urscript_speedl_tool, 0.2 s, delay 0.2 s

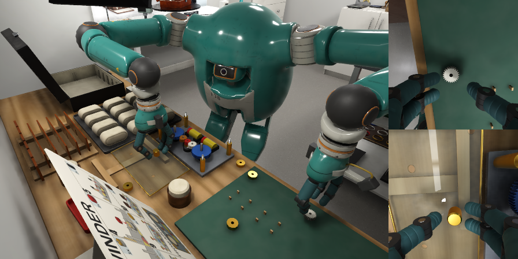R -113 457 556, 1 100 0, 76 -1 65, 28, tips 0 -23 145, 12 23 147, -12 22 146. L 250 435 355, 0 100 1, -83 0 -56, 34, tips 0 26 146, 12 -24 147, -12 -25 147. Base. Camera 1291, 0 57 82, 100 1 0

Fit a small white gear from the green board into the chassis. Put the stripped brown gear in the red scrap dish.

speedl(in_tool([0.000, 0.011, -0.121, 0.00, 0.00, 0.04]), a=5) # right
rq_move(197) # right
set_thumb([0.000, 0.000, 0.000]) # right
set_index([0.000, 0.000, 0.000]) # right
set_middle([0.000, 0.000, 0.000]) # right
speedl(in_tool([0.000, 0.000, 0.000, 0.00, 0.00, 0.00]), a=5) # left
rq_move(187) # left
set_thumb([0.000, 0.000, 0.000]) # left
set_index([0.000, 0.000, 0.000]) # left
set_middle([0.000, 0.000, 0.000]) # left
set_base([0.000, 0.000, 0.00])
